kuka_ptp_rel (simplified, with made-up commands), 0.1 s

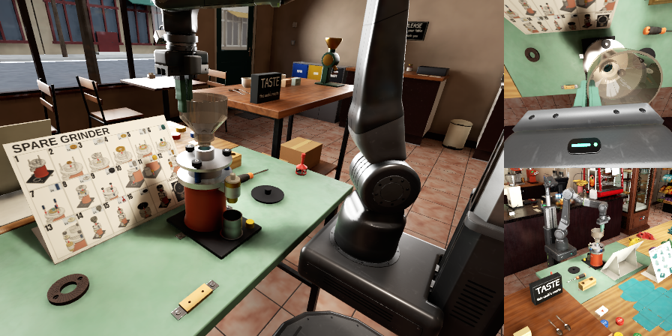R joints -35 21 75 0 84 34, 474 210 360, 0 0 -100, 1 -100 0, 3. Torso joints 407. Base. Camera -53 606 515, 56 -71 -43, -77 -64 5

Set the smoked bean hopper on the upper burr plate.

PTP_REL {A1 -0.05, A2 0.09, A3 0.35, A4 0.00, A5 -0.45, A6 0.05}
GRIP(0.4)
